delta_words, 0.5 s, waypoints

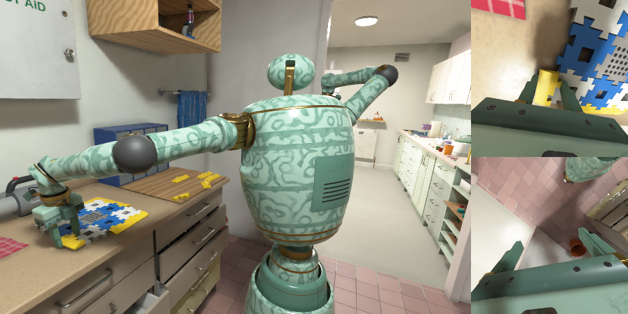R 481 117 1336, 0 100 0, -86 0 -51, 110. L -480 422 655, 4 99 12, 38 -12 92, 44. Base. Camera 445, 1 24 97, 100 -4 0

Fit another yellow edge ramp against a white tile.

R right 0 L down 2 open 15 B500500500
